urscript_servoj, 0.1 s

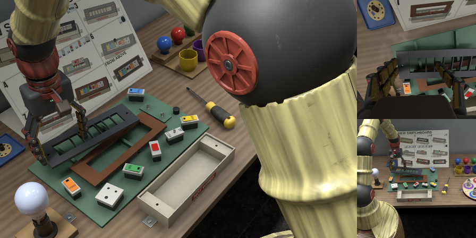R joints 3 35 28 79 1 38 2, 674 -33 852, 1 0 -100, -11 -99 -1, 97. Torso joints 248. Camera 27 243 1533, 51 -52 -68, -72 -69 -1
servoj([0.0554, 0.6047, 0.4898, 1.3702, 0.0098, 0.6633, 0.0424])
rq_move(68)
set_torso([0.248])

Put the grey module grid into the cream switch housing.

servoj([0.0957, 0.5565, 0.5142, 1.4285, 0.0061, 0.6357, 0.3154])
rq_move(77)
